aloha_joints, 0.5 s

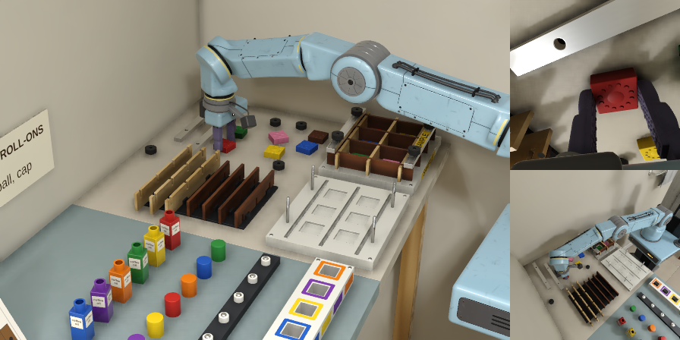R joints 0 75 -2 30 -24 90 -25, 785 -6 19, 0 1 -100, -6 -100 -1, 35. Torso joints 455. Camera -123 1366 855, 45 -75 -48, -86 -52 1
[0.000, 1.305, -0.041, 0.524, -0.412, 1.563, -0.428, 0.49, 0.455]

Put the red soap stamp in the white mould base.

[-0.005, 1.233, -0.051, 0.552, -0.427, 1.619, -0.452, 0.35, 0.455]
